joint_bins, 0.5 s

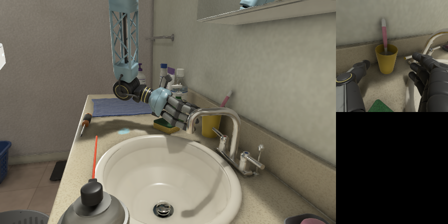R joints 32 62 20 118 26 -80 73, 742 -315 84, 67 -68 -29, -71 -70 1, 108, tips 0 -71 177, 30 61 178, 0 61 179, -30 62 178. Torso joints 569. Camera 250 -875 323, 53 79 -30, 84 -55 4

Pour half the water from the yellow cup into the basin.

127 131 128 120 128 132 126 136 128 139 128 128 123 128 128 123 128 128 123 128 128
